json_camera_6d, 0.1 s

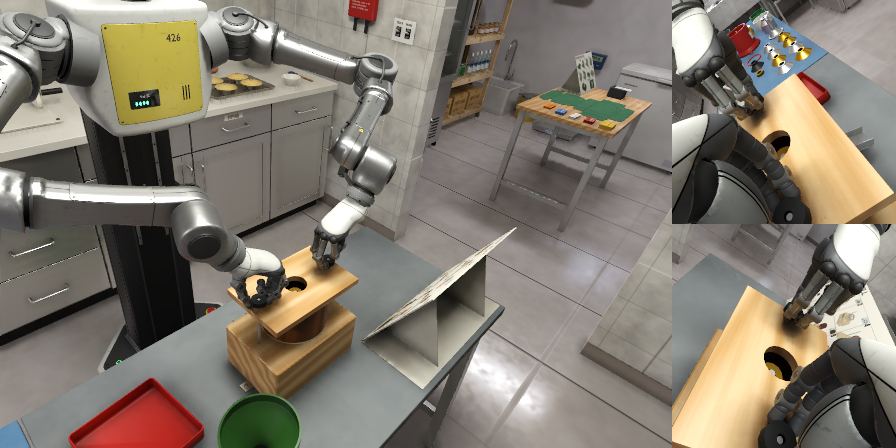R -155 148 849, -10 83 55, 83 -24 51, 23, tips 16 32 133, 26 71 135, 6 71 134, -11 45 62. L -16 77 978, -9 82 57, 67 -37 64, 24, tips 15 -31 134, 26 -71 136, 6 -71 135, -11 -45 61. Base. Camera 865, 10 -83 -56
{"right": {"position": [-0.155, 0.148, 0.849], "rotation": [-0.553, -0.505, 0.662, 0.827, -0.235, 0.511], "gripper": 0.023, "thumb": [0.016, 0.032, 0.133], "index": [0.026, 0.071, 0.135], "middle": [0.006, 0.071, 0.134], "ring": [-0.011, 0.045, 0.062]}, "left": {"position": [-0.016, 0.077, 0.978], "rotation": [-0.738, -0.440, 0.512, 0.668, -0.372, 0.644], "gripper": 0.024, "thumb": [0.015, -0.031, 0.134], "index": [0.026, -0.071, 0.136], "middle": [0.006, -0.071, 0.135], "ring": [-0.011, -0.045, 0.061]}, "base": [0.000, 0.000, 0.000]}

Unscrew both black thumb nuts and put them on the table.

{"right": {"position": [-0.155, 0.148, 0.847], "rotation": [-0.822, -0.385, 0.419, 0.559, -0.409, 0.721], "gripper": 0.008, "thumb": [0.016, 0.049, 0.128], "index": [0.024, 0.060, 0.133], "middle": [0.006, 0.063, 0.131], "ring": [-0.011, 0.046, 0.060]}, "left": {"position": [-0.017, 0.076, 0.980], "rotation": [-0.935, -0.269, 0.233, 0.342, -0.501, 0.795], "gripper": 0.009, "thumb": [0.016, -0.051, 0.128], "index": [0.024, -0.059, 0.132], "middle": [0.006, -0.061, 0.132], "ring": [-0.011, -0.047, 0.060]}, "base": [0.000, 0.000, 0.000]}
